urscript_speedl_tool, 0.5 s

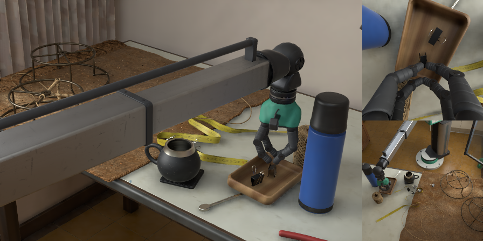R 245 682 1177, 0 100 0, -95 0 32, 2, tips 18 -4 144, 18 14 145, -18 4 146, -18 -5 145. Camera 735, 1 45 89, 100 -3 0

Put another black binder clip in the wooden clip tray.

speedl(in_tool([0.000, 0.000, -0.003, -0.02, 0.01, 0.00]), a=5)
rq_move(255)
set_thumb([0.000, -0.022, 0.014])
set_index([0.000, 0.038, 0.029])
set_middle([0.000, 0.038, 0.035])
set_ring([0.000, -0.037, 0.033])
